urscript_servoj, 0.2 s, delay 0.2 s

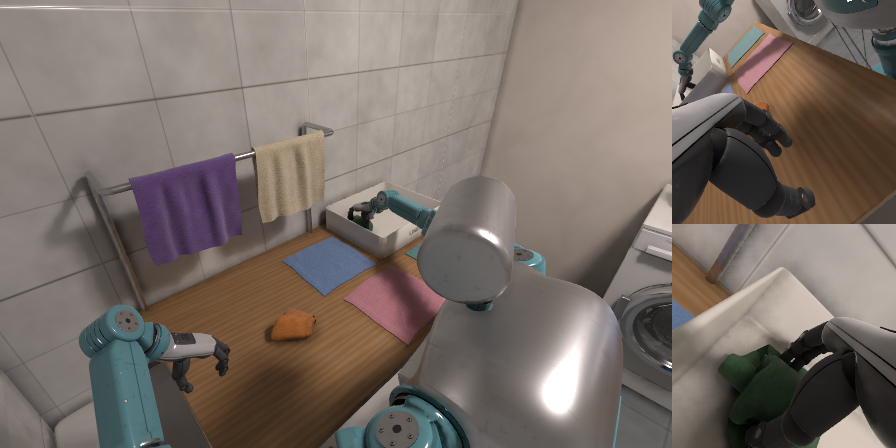R joints 89 35 -56 20 74 -39 -15, 762 -509 34, 21 -3 -98, 97 -14 21, 76, tips 16 1 124, 21 92 125, 4 92 125. L joints 84 53 -46 80 110 -105 -69, 517 318 143, 0 1 -100, 18 98 1, 50, tips 15 -14 124, 21 -79 126, 4 -79 125. Torso joints 186. Base. Camera 30 456 762, 57 -64 -51, -75 -66 -1
servoj([1.5529, 0.6144, -0.9733, 0.3564, 1.2842, -0.6774, -0.2628]) # right
rq_move(54) # right
set_thumb([0.016, 0.001, 0.124]) # right
set_index([0.021, 0.092, 0.125]) # right
set_middle([0.004, 0.092, 0.125]) # right
servoj([1.4581, 0.9303, -0.7981, 1.3954, 1.9138, -1.8332, -1.2060]) # left
rq_move(122) # left
set_thumb([0.015, -0.014, 0.124]) # left
set_index([0.021, -0.079, 0.126]) # left
set_middle([0.004, -0.079, 0.125]) # left
set_torso([0.186])
set_base([0.000, 0.000, 0.0000])

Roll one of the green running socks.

servoj([1.6125, 0.6044, -0.9823, 0.3278, 1.2648, -0.7514, -0.2606]) # right
rq_move(55) # right
set_thumb([0.015, 0.001, 0.124]) # right
set_index([0.021, 0.093, 0.125]) # right
rq_move(121) # left
set_index([0.021, -0.080, 0.125]) # left
